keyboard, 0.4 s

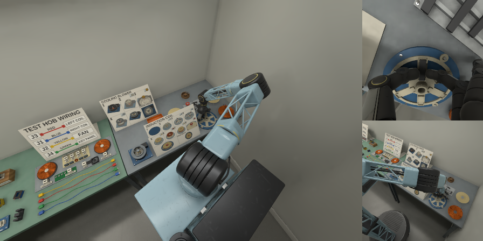R 197 1111 824, 3 100 1, 51 -2 86, 11, tips 0 -18 158, 30 119 162, 0 16 160, -30 116 164. Base. Camera 1132, 0 82 57, 100 0 0

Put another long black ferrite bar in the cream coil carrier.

> a4 r34 w19 e1 index 0 2 -3 ring 0 4 -4
